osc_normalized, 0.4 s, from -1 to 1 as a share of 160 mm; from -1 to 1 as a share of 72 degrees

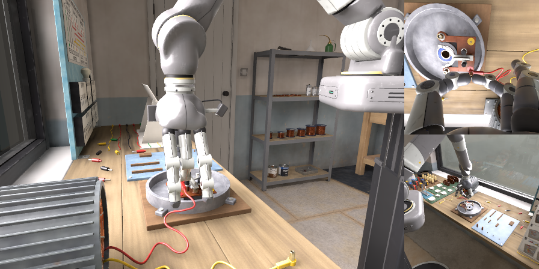R 498 315 83, 0 0 -100, -49 87 0, 1, tips 0 -14 158, 30 95 177, 0 10 160, -30 94 176. Base. Camera 339 792 286, 23 -95 -22, -97 -23 0

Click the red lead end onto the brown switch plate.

[0.030, -0.011, 0.009, -0.003, -0.003, 0.010, 1.00, 0.000, 0.000, 0.000, 0.000, 0.000, 0.000, 0.000, 0.000, 0.000, 0.000, 0.000, 0.000, 0.000, 0.000, 0.000]
